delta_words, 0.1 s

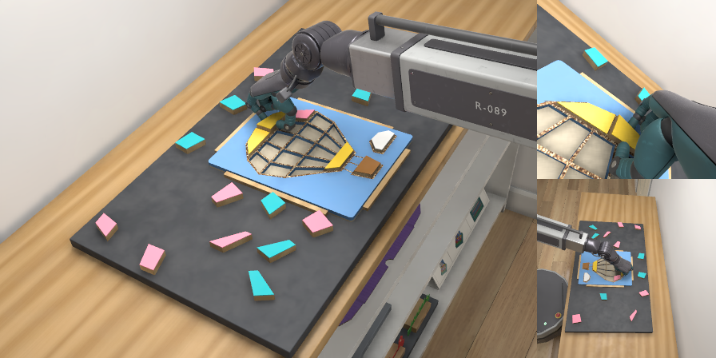R -57 798 1018, 3 100 -1, -79 3 61, 6, tips 18 29 104, 18 66 105, 7 33 70, -8 29 64, -17 31 57. Base. Camera 830, -6 68 73, 100 8 0

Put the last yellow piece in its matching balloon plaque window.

R right 0 open 1t500499500i500501500m500500501r500500499l501500501 B500500500
